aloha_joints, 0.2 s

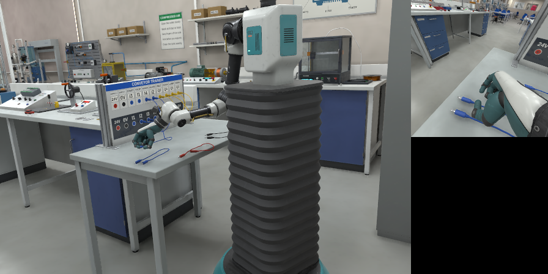R joints -10 17 97 -11 -48 83, 439 -369 831, 42 24 -87, 51 -86 1, 9, tips 18 30 107, 18 64 107, 6 44 74, -10 40 66, -22 39 59. Torso joints 432. Base. Camera 1029 1052 1256, -54 -81 -25, -82 56 -6
[-0.167, 0.298, 1.700, -0.198, -0.844, 1.440, 0.09, 0.018, 0.030, 0.107, 0.018, 0.064, 0.107, 0.006, 0.044, 0.074, -0.010, 0.040, 0.066, -0.022, 0.039, 0.059, 0.432, 0.000, 0.000, 0.000]

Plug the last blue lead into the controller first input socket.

[-0.152, 0.288, 1.664, -0.186, -0.827, 1.429, 0.09, 0.018, 0.030, 0.107, 0.018, 0.063, 0.107, 0.006, 0.043, 0.073, -0.010, 0.040, 0.066, -0.022, 0.039, 0.059, 0.432, 0.000, 0.000, 0.000]
